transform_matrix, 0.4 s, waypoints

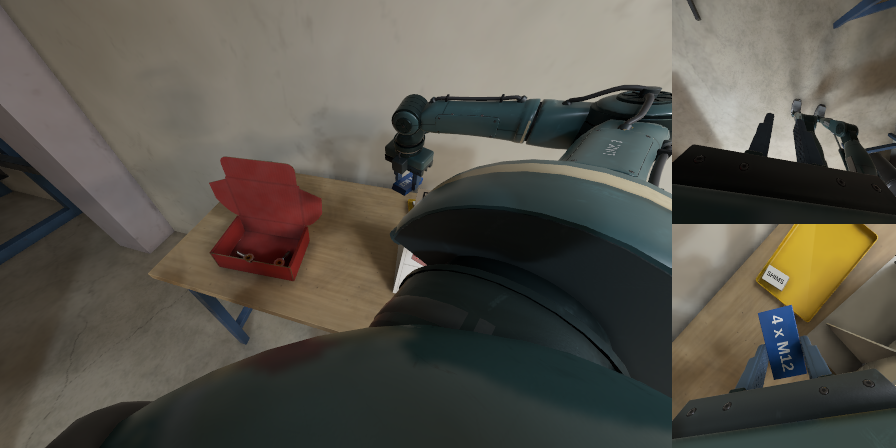R 309 -582 226, -1 -32 -95, -100 5 0, 45. L 324 337 173, 0 -1 -100, 0 -100 1, 29. Base. Head -46 46. Camera 85 -58 602, 48 -50 -72, -72 -69 0
right matrix: -0.050 -0.999 -0.012 0.309 -0.947 0.051 -0.318 -0.582 0.318 -0.004 -0.948 0.226; gripper: 0.045
left matrix: 1.000 -0.001 -0.001 0.324 -0.001 -1.000 -0.006 0.337 -0.001 0.006 -1.000 0.173; gripper: 0.029
base: 0.000 0.000 0.000
head: -0.804 0.803

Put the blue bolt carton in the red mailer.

right matrix: 0.144 -0.989 0.044 0.356 -0.940 -0.151 -0.306 -0.438 0.309 0.002 -0.951 0.248; gripper: 0.039
left matrix: 1.000 -0.001 -0.001 0.324 -0.001 -1.000 -0.007 0.336 -0.001 0.007 -1.000 0.173
head: -0.802 0.803
